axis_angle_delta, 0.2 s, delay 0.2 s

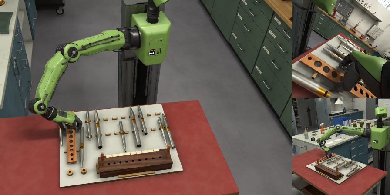R 394 -523 946, 1 12 -99, 14 98 12, 50, tips 15 15 124, 24 79 126, 7 79 125, -10 40 66. Base. Camera 1490 -590 2167, -67 28 -68, 32 94 6

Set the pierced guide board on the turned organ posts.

position: 0.1 -0.1 -1.4; rotation: -0.98 -0.20 0.08 1.1; gripper: 4.9; thumb: 0.0 0.0 0.0; index: 0.0 0.0 0.0; middle: 0.0 0.0 0.0; ring: 0.0 0.0 0.0
base: 0.0 0.0 0.0
